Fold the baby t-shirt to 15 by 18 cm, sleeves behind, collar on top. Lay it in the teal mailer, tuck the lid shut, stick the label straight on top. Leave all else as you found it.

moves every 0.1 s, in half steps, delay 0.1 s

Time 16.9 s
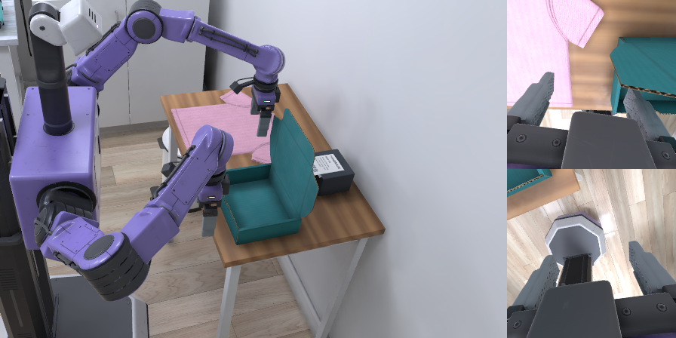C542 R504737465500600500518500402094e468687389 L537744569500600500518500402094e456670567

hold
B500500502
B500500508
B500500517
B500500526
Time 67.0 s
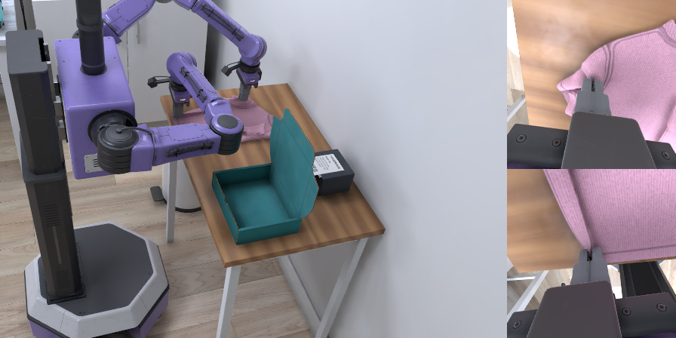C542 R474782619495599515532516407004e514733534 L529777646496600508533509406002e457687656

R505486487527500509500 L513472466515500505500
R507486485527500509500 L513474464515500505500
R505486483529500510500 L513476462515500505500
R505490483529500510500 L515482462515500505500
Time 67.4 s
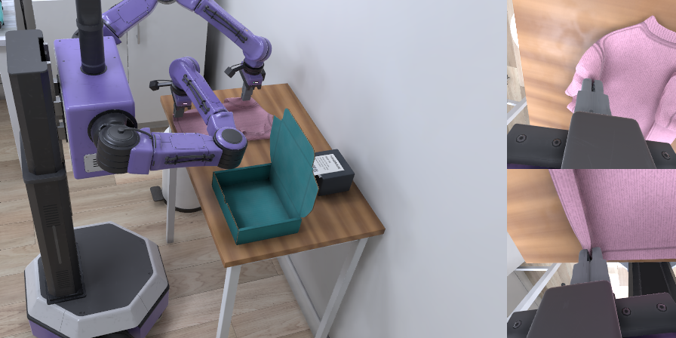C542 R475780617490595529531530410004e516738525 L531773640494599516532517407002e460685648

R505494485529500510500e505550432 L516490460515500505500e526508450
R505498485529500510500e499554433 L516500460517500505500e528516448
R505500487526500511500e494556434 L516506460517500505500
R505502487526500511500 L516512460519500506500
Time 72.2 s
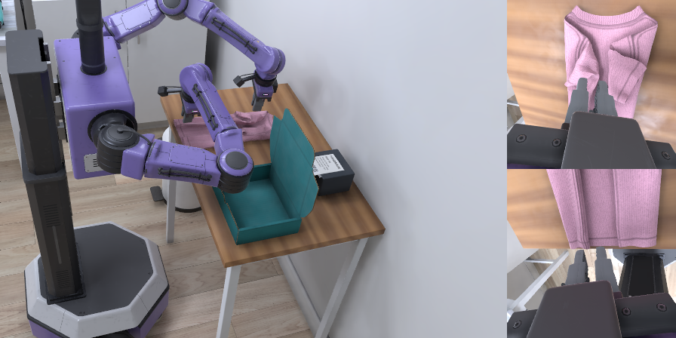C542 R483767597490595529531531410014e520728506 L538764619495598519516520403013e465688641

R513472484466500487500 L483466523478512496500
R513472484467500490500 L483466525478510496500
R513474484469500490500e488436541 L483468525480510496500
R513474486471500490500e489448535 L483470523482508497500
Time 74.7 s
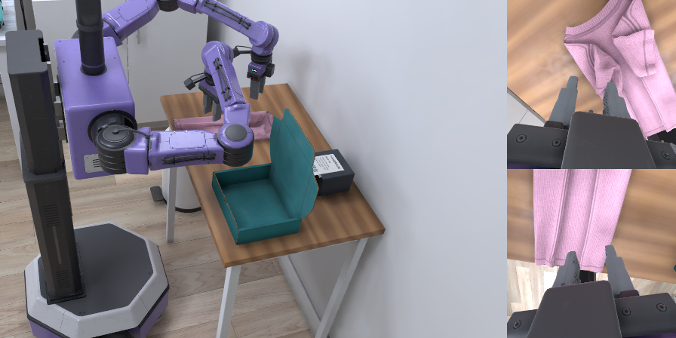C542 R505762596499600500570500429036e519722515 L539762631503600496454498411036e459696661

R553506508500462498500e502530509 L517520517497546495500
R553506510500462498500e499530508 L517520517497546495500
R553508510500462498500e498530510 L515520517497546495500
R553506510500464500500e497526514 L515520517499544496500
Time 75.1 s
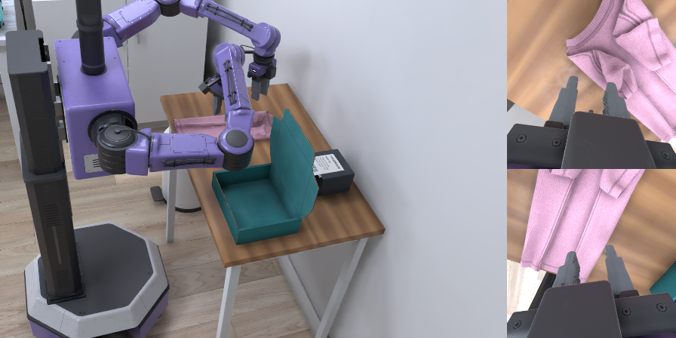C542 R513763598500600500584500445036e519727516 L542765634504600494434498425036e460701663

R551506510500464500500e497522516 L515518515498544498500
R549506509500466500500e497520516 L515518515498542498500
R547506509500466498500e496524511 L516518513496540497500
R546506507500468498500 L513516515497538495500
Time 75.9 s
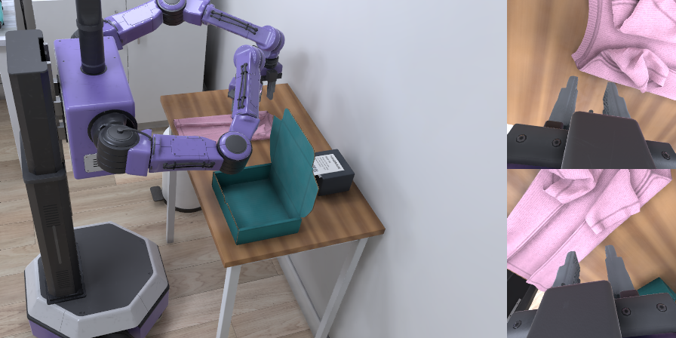C542 R528765601500600500598500478036e518733521 L547770639504599490408500460036e463709663

hold
hold
hold
hold
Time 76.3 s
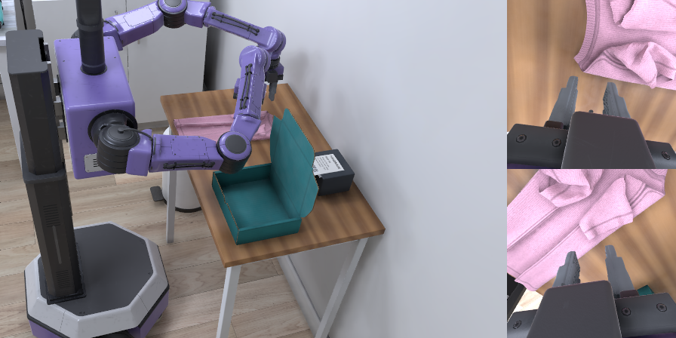C542 R530765601500600500599500484036e518733521 L547771639504599489406500467036e463710663

hold
Re502488498
Re506452489
R500498500e505420483 Le500500500
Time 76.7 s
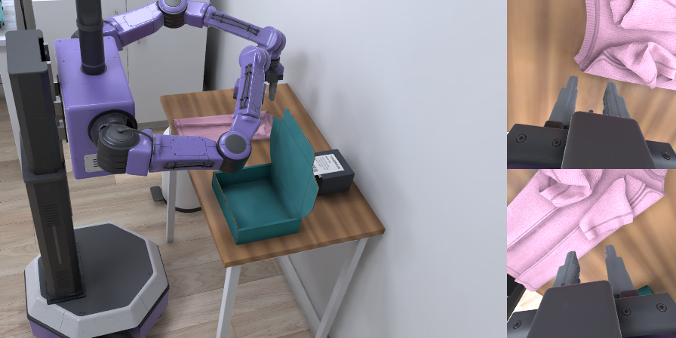C542 R530765601500600500599500484036e518731521 L547772639504599489406500467036e463710663

Re502394478
Re495384485
Re485380491
Re476380499
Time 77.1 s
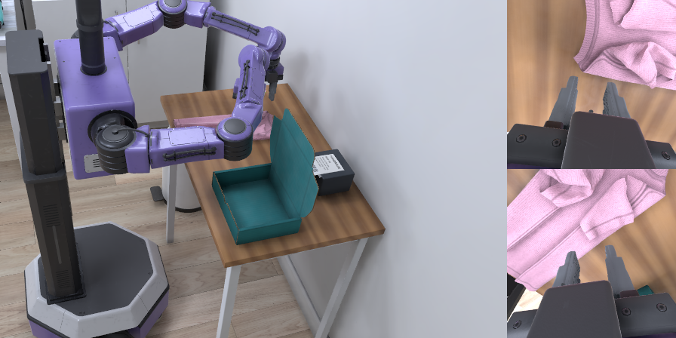C542 R530765601500600500599500484036e518714519 L547772639504599489406500467036e463710663

Re466382508
Re456384516
R502498498500500500500e448390525
Re439394533
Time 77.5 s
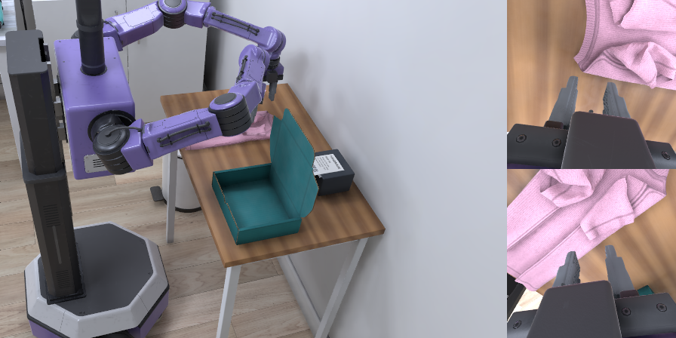C542 R530765601500600500599500484036e512696521 L547772639504599489406500467036e463710663

Re431402542
Re424412549
Re418422556
Re413434561
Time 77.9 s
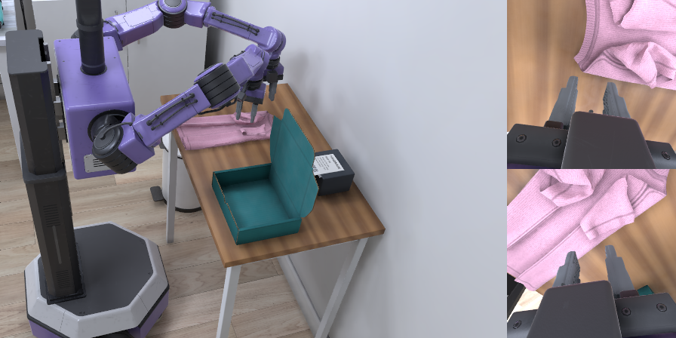C542 R530765601499600499599501484036e501682528 L547772639504599489406500467036e463710663

Re410446566
Re424462557
hold
hold
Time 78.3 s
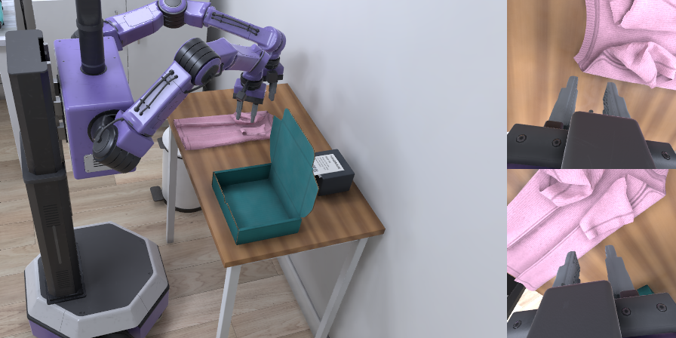C542 R530765601500600500599500484036e489675537 L547771639504599489406500467036e463710663

hold
hold
hold
hold
R517500505500494500500 L498500498
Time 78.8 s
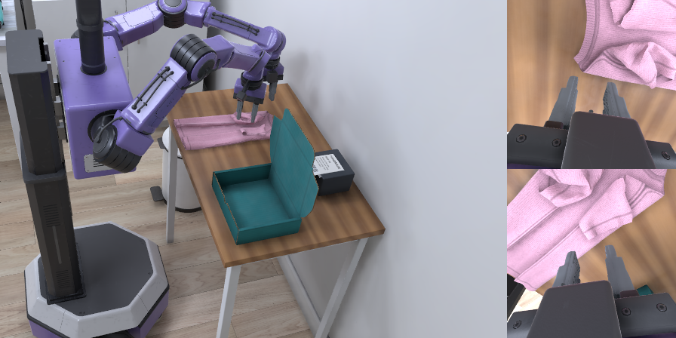C542 R530765601500600500599500484036e488675538 L547772639504599489406500467036e463710663

R539504511500486500500
R556506517500480500500 L501502496
R564510518500478500500 L503504494
R566512519500476500500 L503504494
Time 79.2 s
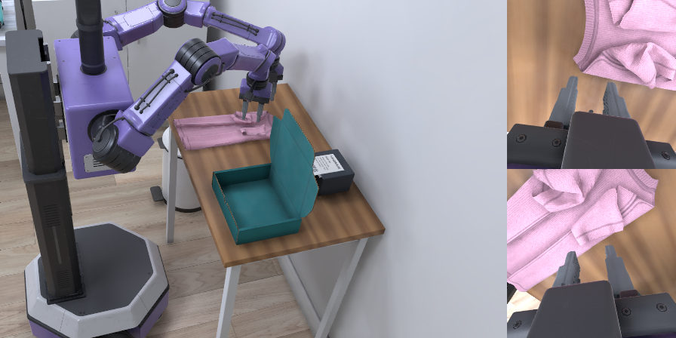C542 R537766603499600500600501492036e493680539 L548772639504599489406500467036e463710663

R566514519500474498500 L501506492
R564516518500472498500 L501508494
R560520517500472498500 L501510492
R554522516500470500500 L501512492
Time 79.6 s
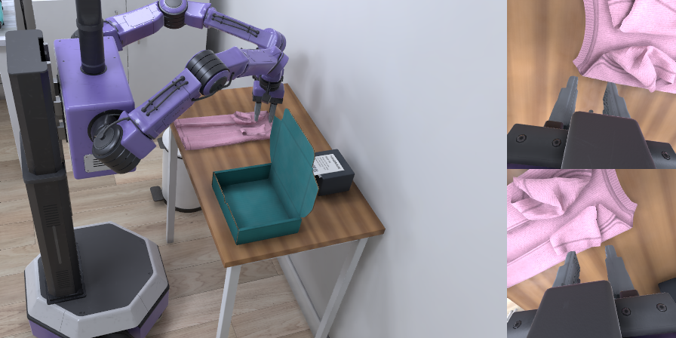C542 R547768606500600500600500507036e498689542 L548773638504599489406500467036e464710662

R548524515502470500500 L501512492
R541524512502472498500 L501514492
R533526508500474498500 L501514492
R526528505500480498500 L502516490
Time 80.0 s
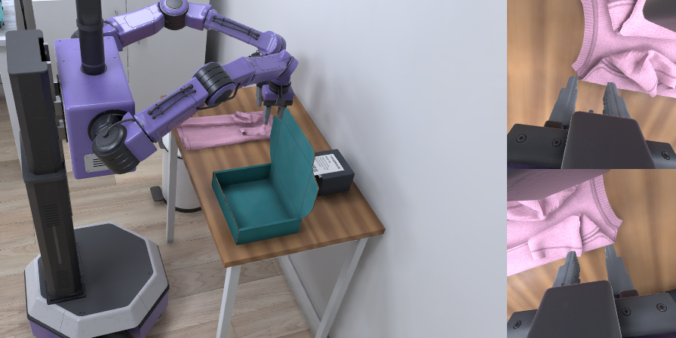C542 R554772608499600500597501522036e502698545 L548775637504599489406500467036e465711662

R520530504500486500500 L501518492
R514532503500490500500 L503520493
R512532502500492500500 L503522493
R508532501500492498500 L503522493
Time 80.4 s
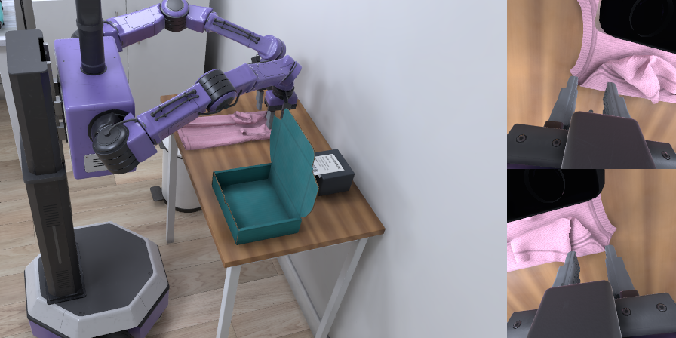C542 R557777609499600500596501529036e503704546 L549778635504599489406500467036e465712661

R506530501 L501522492
R504522501500496498500
hold
R500504500500498500500
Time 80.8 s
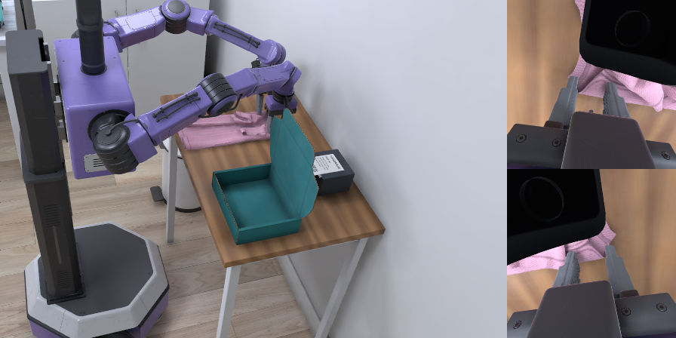C542 R558781609500600500595500532036e504707547 L549781634504599489406500467036e466713660

hold
L500500500
hold
R500500500
R500504500500500502500 L500504500500500502500
R498508500499500504500 L498508500499500504500
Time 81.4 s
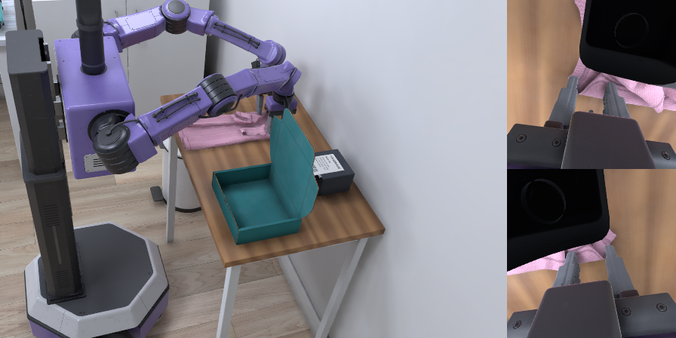C542 R558781609500600500595500532036e504707547 L549781634504599489406500467036e466713660

R498514500499500506500 L498514500499500506500
R498516500499500506500 L498516500499500506500
R498516500497500506500 L498516500497500506500
R498514500497500506500 L498514500497500506500e505518495
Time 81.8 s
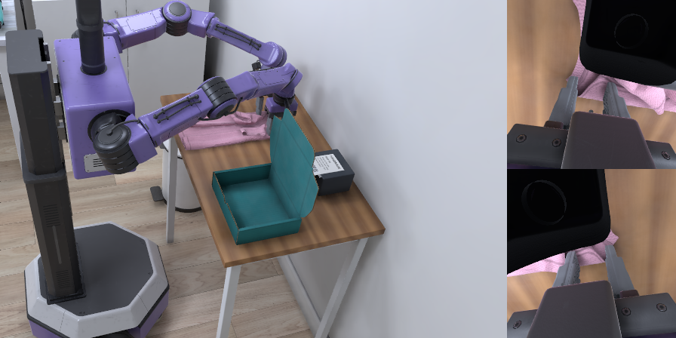C542 R557783609497600499595503532036e504710548 L549783634501599488406497467036e467715659

hold
R498506502500500502500
hold
hold
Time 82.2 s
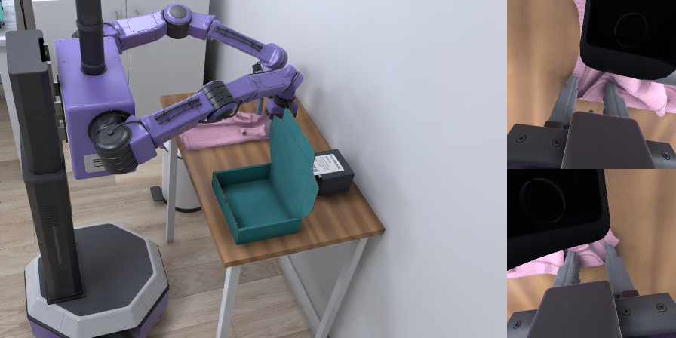C542 R557784609495600498594505532036e504713549 L548784634499599487406495467036e468717659

R500500500
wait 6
R500502498 L500502500
R500504498 L498504500
R500508498 L498508500
R500510500 L500510498
R500510500 L500510498
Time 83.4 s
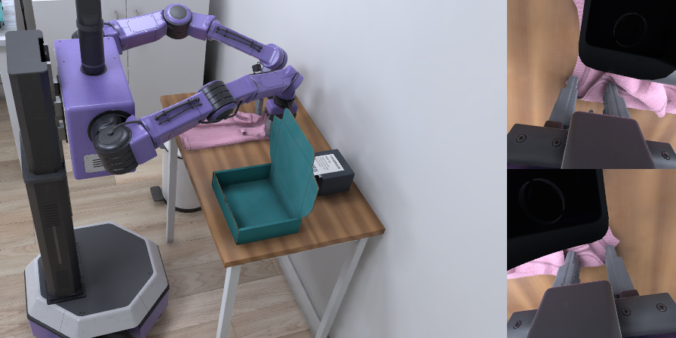C542 R557785609495600498594505532036e504713549 L548785634499599487406495467036e468717659

R500510500 L500510498
R500510500
hold
hold
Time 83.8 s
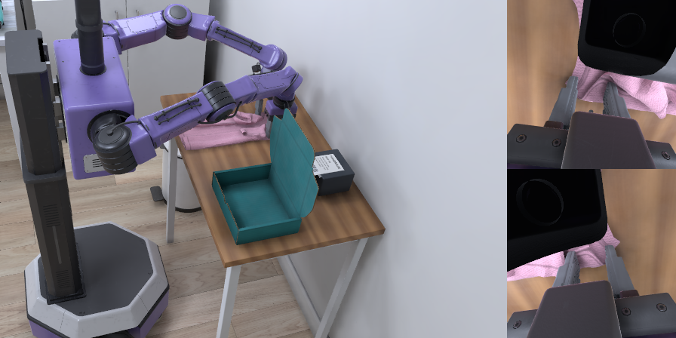C542 R557785609495600499595505532036e504714549 L548785634500599487406495467036e468717659

L500508500
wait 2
R500508500500500502497 L500508498500500500497
hold
R502508500500500500497 L502508500500500500497
L502508500
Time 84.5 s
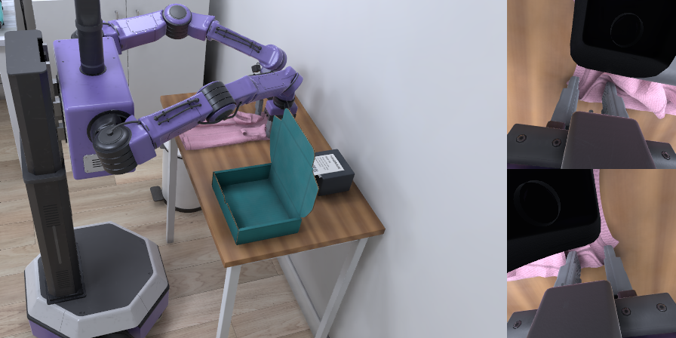C542 R557785609495600499594505532031e504714549 L548785634500599488406495467030e468717659

R502508500500500500497 L502508500500500500497
hold
R502510500498500500497 L502508500500500500497
hold
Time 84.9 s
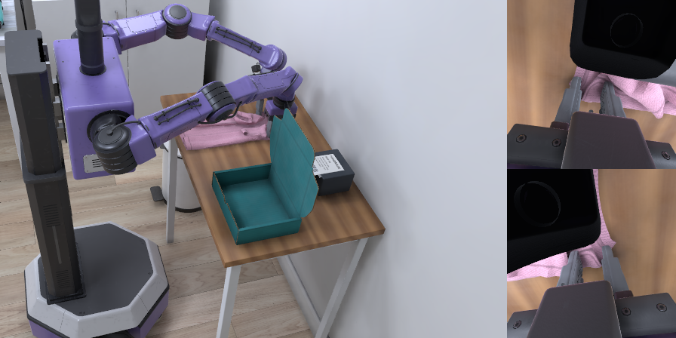C542 R557785608495600499595505532026e504714549 L548785634499599488406495467025e468717659

R502508500498500500497 L504510501500500500497
hold
R502510500500500500497 L504508501500500500497
hold
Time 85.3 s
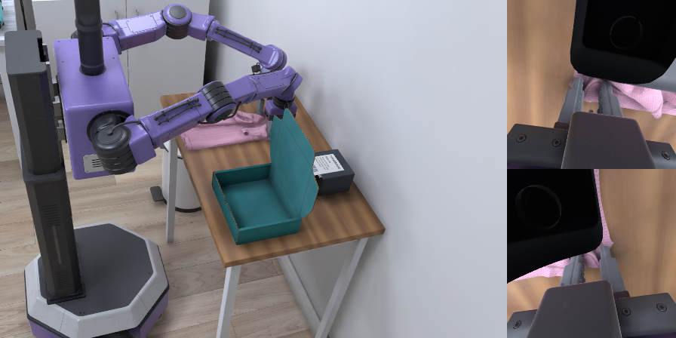C542 R557785608495600498595505532022e504714549 L548785634499599488406495467021e468717658

R502508500500500500497 L504510501500500500497
hold
R502510500500500500497 L504510501500500500497
hold
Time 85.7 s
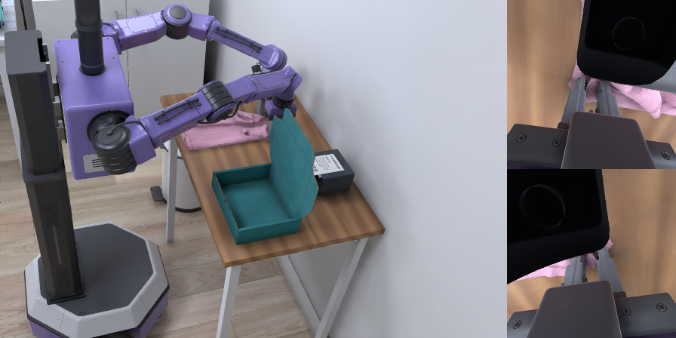C542 R557785608495600498595505532018e504713549 L548785634499599488406495467016e468717658

R504508501500500500497 L502508500500500500497
hold
R504510501500500500497 L502510502500500500497
hold
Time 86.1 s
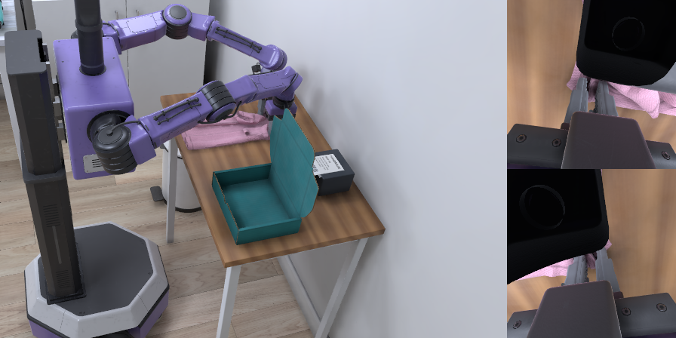C542 R557785608495600499595505532014e504713549 L548785634499599488406495467012e468717658

R502508500500500500497 L504510503500500500497
hold
R504508501500500502497 L504510501500500500497
hold
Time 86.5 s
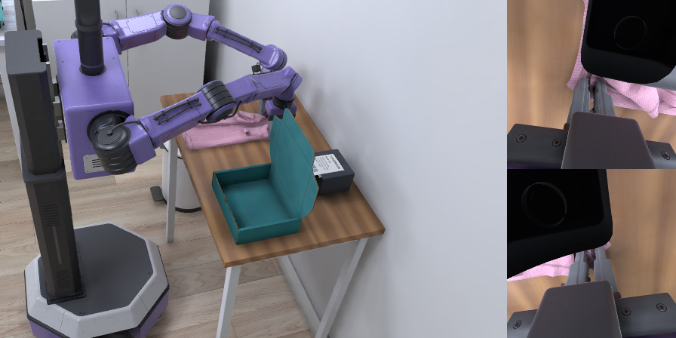C542 R557785608495600499594505532010e504713548 L548785634499599488406495467007e468717658

R504510501498500500497 L502510500
hold
R502508500
R502508500500500500500
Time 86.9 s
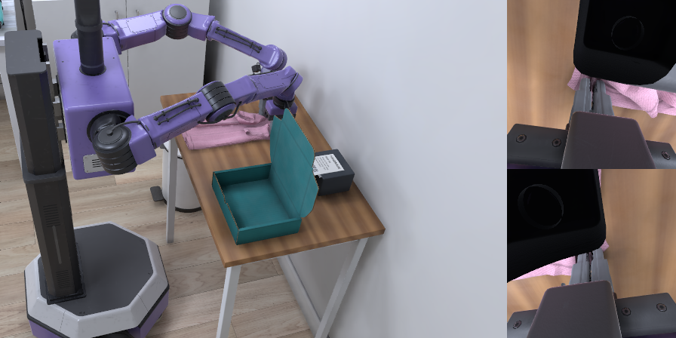C542 R557785608495600498594505532006e504714549 L548785634499599488406495467007e468717658

hold
hold
hold
R498502500500500500497 L496502499500500500497
R492494499 L490494498
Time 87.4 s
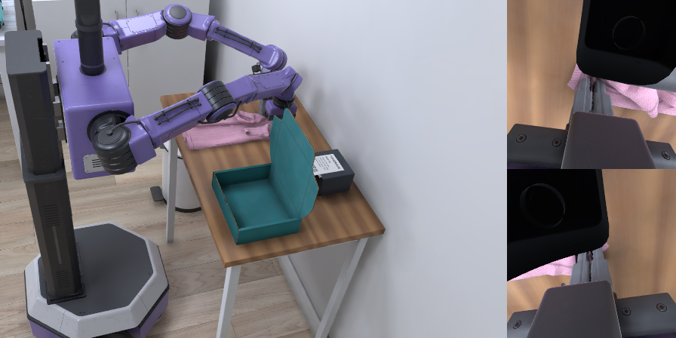C542 R557785608495600499594505533006e504713548 L548785634499599488406495467007e468717658

R487488495500500498500 L487488495500500498500
R483480495501500496500 L483482495499500496500
R479474492 L479476494
R479472492501500496505 L475474491501500496500
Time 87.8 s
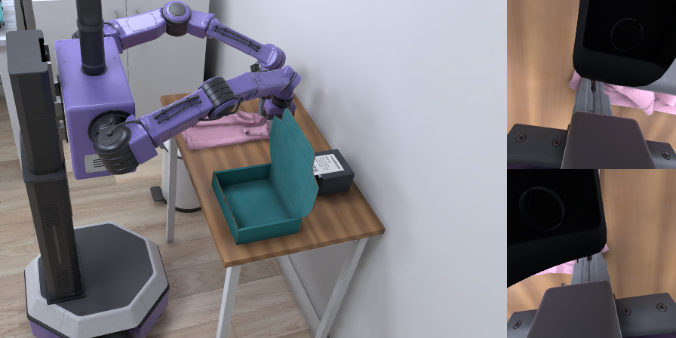C542 R555783608496600499594504533004e504706546 L546783633501599488406496467004e465714662

R477474492501500496500 L475474491501500496505
R477474492501500496500 L475474491
R474474489501500496500 L475474493501500496500
R472472489501500496500 L473474491501500496500
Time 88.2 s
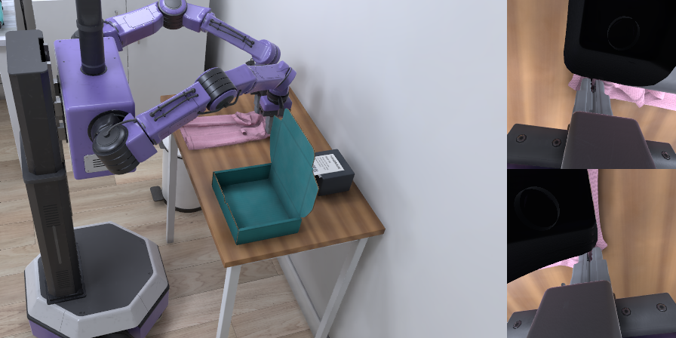C542 R551779607499600500595501532005e502698544 L542779632503599488406499467004e462710665

R470472488501500494500 L471472490501500494500
R469470490503500493500 L470472488501500494500
R468470488503500493500 L467470490503500493500
R468470488503500493500 L466470487503500493500
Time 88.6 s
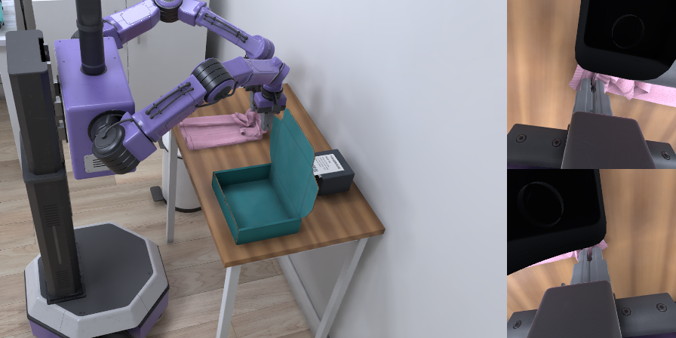C542 R547775605502600501595498532004e499689541 L538775630506599489406502467004e457706669

R466470487501500492500 L464470487504500491500e469480525
R464472487502500490500 L464472487504500491500
R462474487502500490500 L462474487504500491500
R462476485504500491500 L462476487504500491500
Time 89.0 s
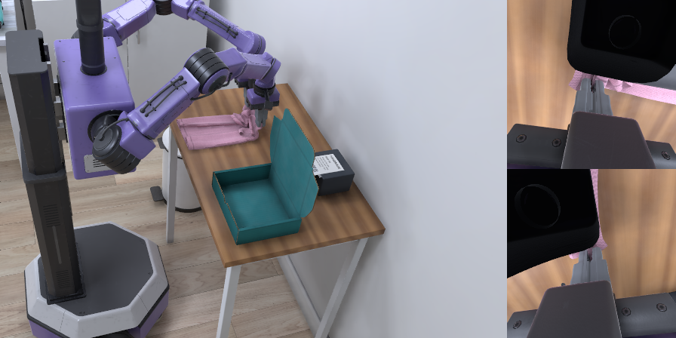C542 R541770603507600502594493532004e494681538 L532770629511599491406507467004e452702672

R460480484504500491500 L460478486503500493500
R460482484504500491500 L460482486503500493500
R458484484502500490500 L460484486503500493500
R458484486501500492500 L458486486504502491500
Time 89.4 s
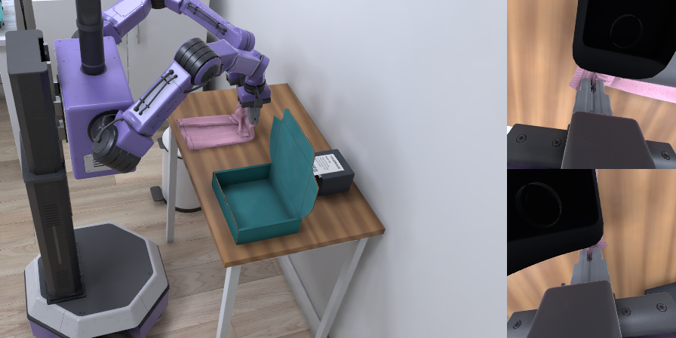C542 R535767601512599504594487532004e489673535 L526767626516598493406513467004e447699675

R458486484501500492500 L458488486502500490500
R458488484504500491500 L458488486504500491500e466490518
R458490484504500491500 L458490486504500491500e468494516
R458492484504500491500 L456492484504500491500
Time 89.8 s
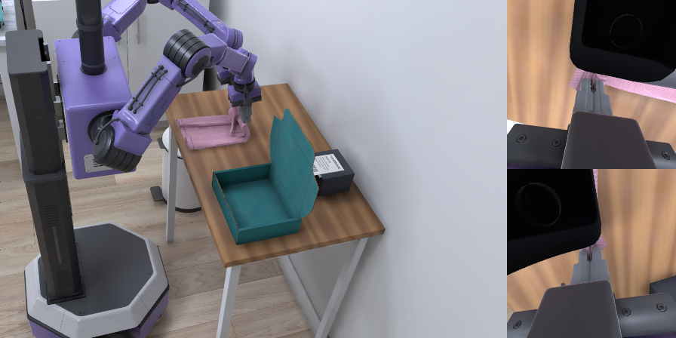C542 R529765599517598506593482532004e482668532 L520765624521598494407518468004e442697678

R458496486502500490500 L456496484504500491500
R456500486502500490500 L458500486504500491500
R456504484502500490500 L458504486503500493500
R458508484504500491500e467480492 L458508486504500491500
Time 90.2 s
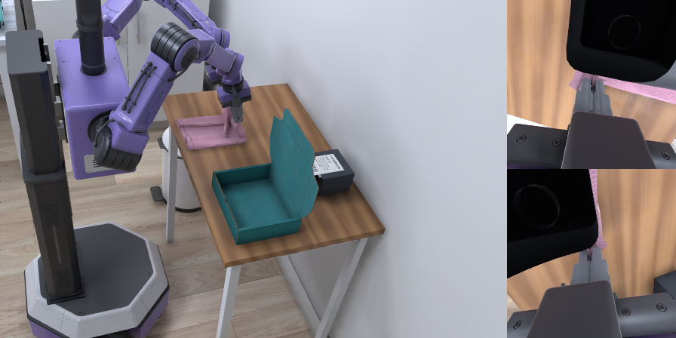C542 R522764597523597508592476532004e475664531 L513764622527596496408524468004e437696680

R460512484504500491500e476484487 L458512486504500491500
R460514484503500493500e484488487 L458514486504500491500
R460516484501500492500e484490489 L460516486503500493500
R462516487501500492500e485490491 L462516487501500492500
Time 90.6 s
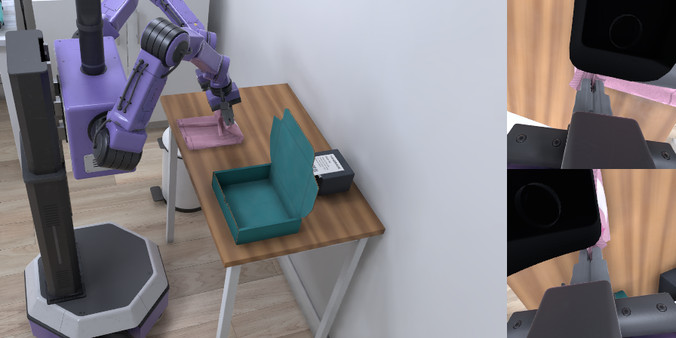C542 R516766594527596510591471531004e471661530 L507766620531595498410529469004e434695681

R462518487501500492500e487492493 L464518487503502493500
R464518487503500493500e489494496 L464518487503500493500
R466520487503500494500e491496496 L466520487503500494500
R466522487501500494500e494498499 L466522487501500496500
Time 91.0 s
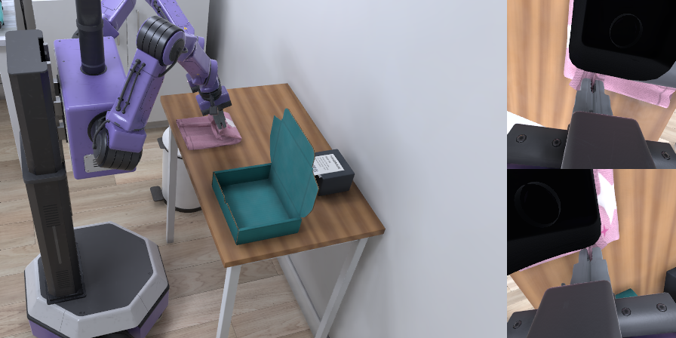C542 R510769592531594511589467531004e469660529 L501769618535593499411534469004e432696682

R468524488e498500500 L468524488501500496500
R469524490501500496500e499500504 L469524490501500496500
R471524490501500496500e497500506 L471524490
R475524491e494500509 L473522491501500496500
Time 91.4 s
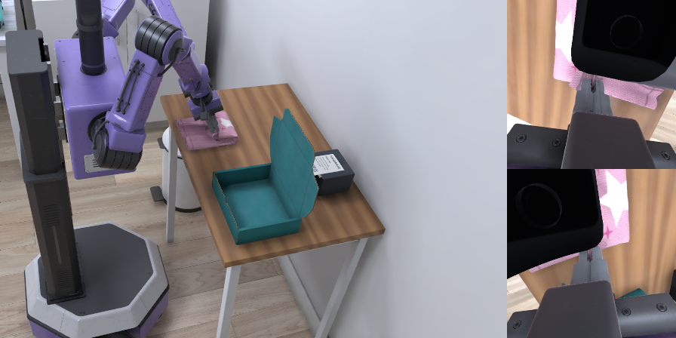C542 R505772591534593511588464530004e469660529 L496773616538593500412536469004e431696683

R477522492e494502509 L477522492
R481520492500500498500e497502507 L481520492
R483518493e499502506 L483518495
R485516493e503502507 L485516495
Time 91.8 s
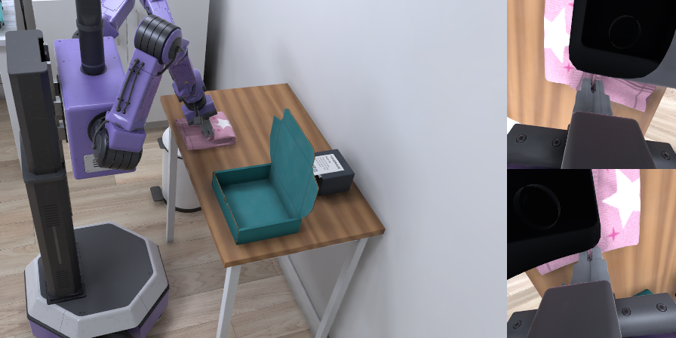C542 R502776589535593512588463530004e468661531 L493776615539592500412537469004e432697683

R487516493e505502505 L487516495
R489514496e507504503 L489514496
R493510497 L493510497
hold
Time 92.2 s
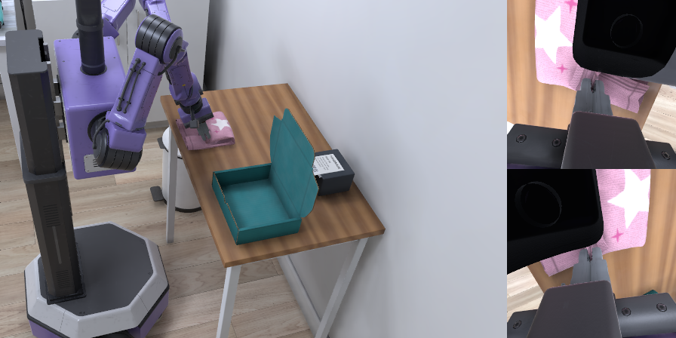C542 R500778589535593512588463530004e469661531 L491778614539592500412537469004e432698683

L498502500502500500500
hold
hold
hold
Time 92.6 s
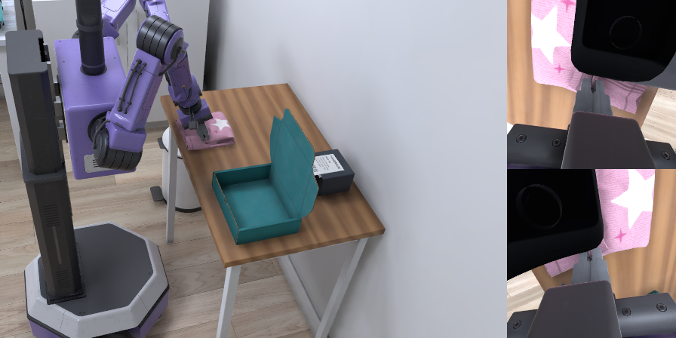C542 R499779588535593512588463530004e469661531 L490779614539592500412537470004e433698683

hold
hold
hold
L500500502
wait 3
R500496500499500508540 L500496500497500507540
R502494500495500515540 L502494500495500517540
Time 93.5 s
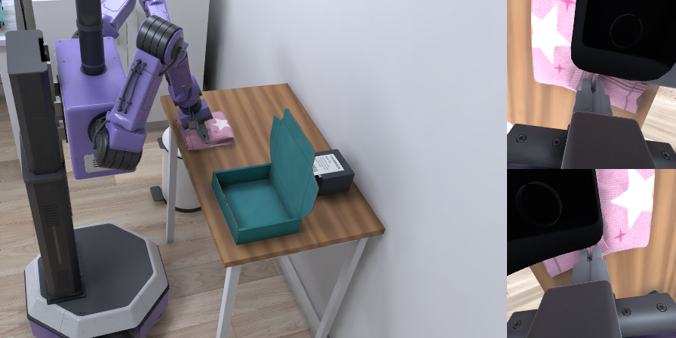C542 R499779588535593512588463530004e470662531 L490779614539592500412537470004e432698683

R506492503491500525540 L506492503491500525540
R508492501490500531527 L508492501490500531521e506502501
R508494501490500533500 L508492501488500532500e510508500
R508496501490500533500 L508494501488500532500
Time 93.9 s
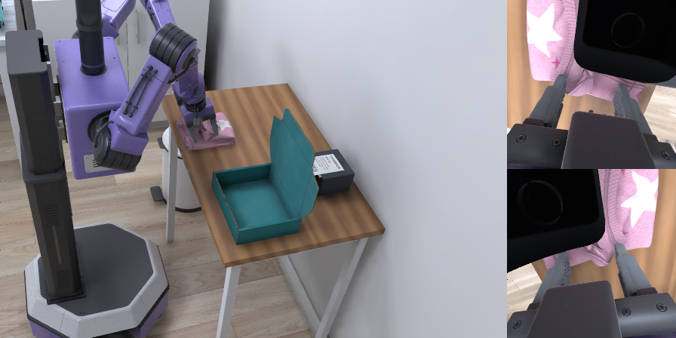C542 R500777589523597508592476531064e483665525 L491778615527596496408524468064e433698683

R506498503488500530500 L508496501489500528500
R505500505491500527500 L508500501491500527500
R505502505492500523500 L508502501492500523500
R505504505492500519500 L506502499492500519500
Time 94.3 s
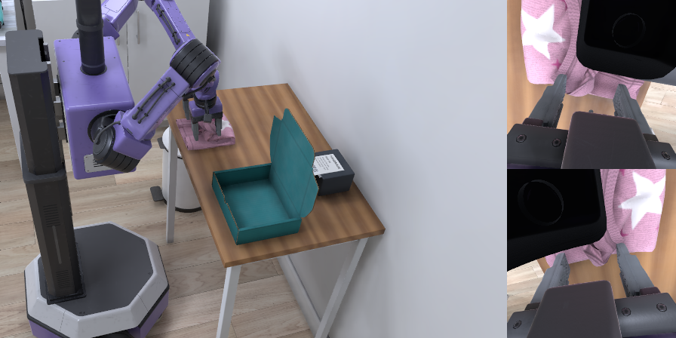C542 R501777589507600503594492532064e492671522 L492777615511599491406508467064e436699682

R503502505495500513500 L504502499495500513500
R502502502
hold
hold
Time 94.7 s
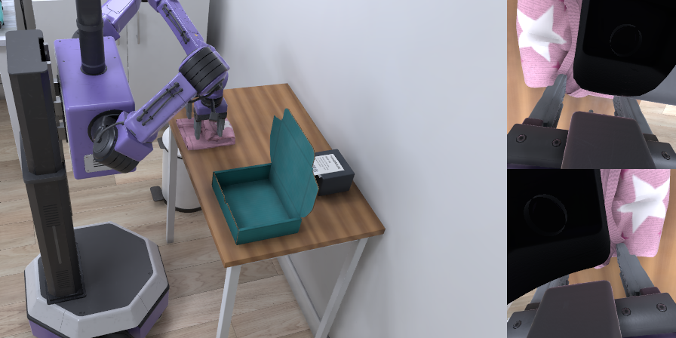C542 R501778590500600500595500533064e495674522 L493778615504599488405500467064e437699681

hold
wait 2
R500492500 L498492500
R498482500 L498484500
R498474500 L498476500
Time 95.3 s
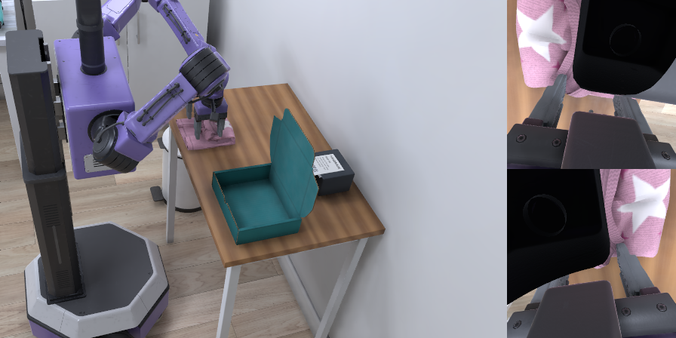C542 R501777590500600500595500532064e495674522 L493777615504599488406500467064e437699681

R498470500 L498472500
R500472500 L500472500
R504474501 L504472501
R511476504 L511476504
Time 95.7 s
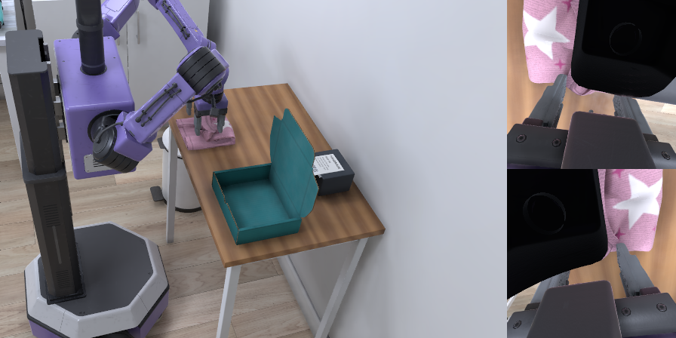C542 R501772590500600500595500532064e494672520 L493772615504599488406500467064e436697681

R517480505 L517480505
R515486505
hold
hold
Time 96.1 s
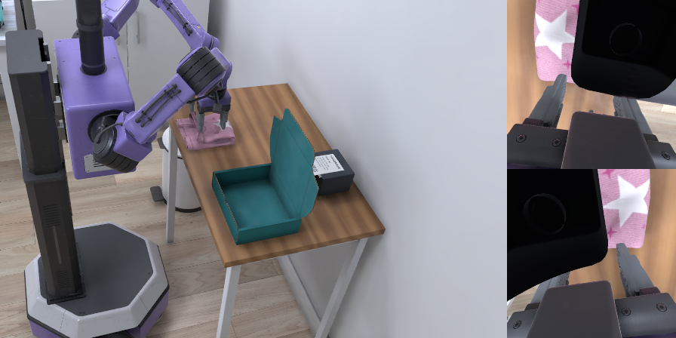C542 R503770591500600500595500532064e494672519 L495770615504599488406500467064e436696681

L502498500
hold
hold
L500500500
hold
